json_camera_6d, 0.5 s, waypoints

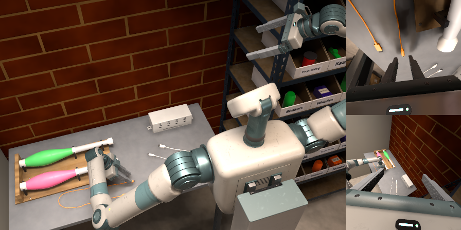R 287 -252 1235, -72 12 68, 35 -79 51, 128. L -228 322 1838, 53 50 68, -20 -71 68, 36. Base. Camera 1600, -2 -69 -73
{"right": {"position": [0.287, -0.252, 1.235], "rotation": [-0.599, -0.606, -0.523, 0.351, -0.786, 0.509], "gripper": 0.128}, "left": {"position": [-0.228, 0.322, 1.838], "rotation": [-0.825, 0.494, 0.274, -0.199, -0.709, 0.676], "gripper": 0.036}, "base": [0.000, 0.000, 0.000]}

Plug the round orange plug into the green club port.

{"right": {"position": [0.287, -0.252, 1.235], "rotation": [-0.600, -0.606, -0.523, 0.351, -0.786, 0.509], "gripper": 0.128}, "left": {"position": [-0.226, 0.344, 1.862], "rotation": [-0.825, 0.493, 0.274, -0.199, -0.709, 0.676], "gripper": 0.022}, "base": [0.000, 0.000, 0.000]}
